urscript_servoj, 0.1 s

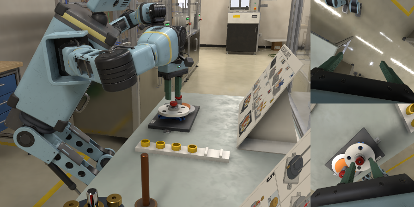R joints 126 65 -79 123 -81 101 106, 425 -296 108, -1 0 -100, -73 -69 1, 41. L joints 150 59 -94 124 -68 98 -114, 406 261 176, 0 1 -100, 0 100 1, 110. Torso joints 310. Base. Camera 310 -1318 422, 5 95 -32, 100 -5 -1
servoj([2.1985, 1.1324, -1.3815, 2.1528, -1.4204, 1.7553, 1.8503]) # right
rq_move(160) # right
servoj([2.6231, 1.0341, -1.6455, 2.1584, -1.1892, 1.7184, -1.9982]) # left
rq_move(0) # left
set_torso([0.310])
set_base([0.000, 0.000, 0.0000])

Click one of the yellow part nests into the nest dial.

servoj([2.1813, 1.2098, -1.3438, 2.1610, -1.4155, 1.7812, 1.4326]) # right
